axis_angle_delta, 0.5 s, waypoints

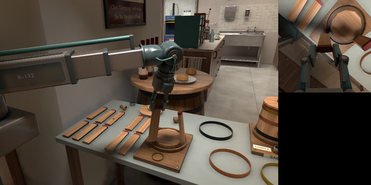R 433 -471 225, 6 23 -97, 69 -72 -13, 35. Base. Camera -225 -718 557, 84 42 -36, 44 -90 -2

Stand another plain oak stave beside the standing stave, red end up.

position: 1.1 -10.8 -0.5; rotation: 0.08 -0.55 0.83 18.3; gripper: 2.6
base: 0.0 0.0 0.0
